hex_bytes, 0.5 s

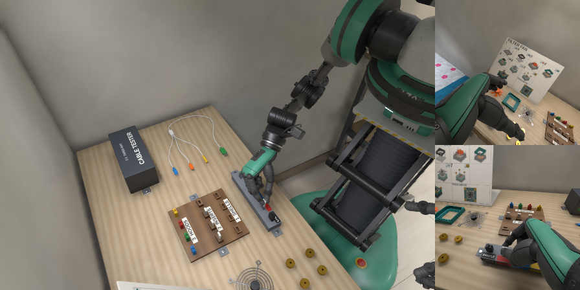R 107 682 442, 20 80 -57, -93 -2 -36, 0, tips 16 41 124, 17 53 125, 7 45 63, -10 43 56, -22 42 51. L 308 454 219, -77 60 24, 26 -4 96, 96, tips 15 12 123, 21 -106 124, 4 -106 125, -13 -107 122, -28 -104 102. Base. Camera 737, -2 73 69, 100 2 0

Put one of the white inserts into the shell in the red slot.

7D47FC82F800800800FFF8108317CC8167CA7C4800800800800800800800800800800800800800800800000800800800800800800800800800800800800800800800800800800
